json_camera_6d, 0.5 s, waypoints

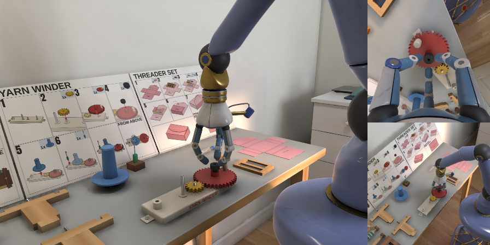R 80 92 791, 3 96 26, -37 26 -89, 30, tips 0 -23 146, 20 11 147, -20 11 147. Base. Camera 378, -3 -96 -26
{"arm": {"position": [0.080, 0.092, 0.791], "rotation": [0.929, 0.070, -0.363, -0.369, 0.256, -0.894], "gripper": 0.030, "thumb": [0.000, -0.023, 0.146], "index": [0.020, 0.011, 0.147], "middle": [-0.020, 0.011, 0.147]}, "base": [0.000, 0.000, 0.000]}

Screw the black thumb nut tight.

{"arm": {"position": [0.080, 0.105, 0.795], "rotation": [0.843, -0.168, 0.511, 0.537, 0.206, -0.818], "gripper": 0.030, "thumb": [0.000, -0.023, 0.146], "index": [0.020, 0.011, 0.147], "middle": [-0.020, 0.012, 0.147]}, "base": [0.000, 0.000, 0.000]}
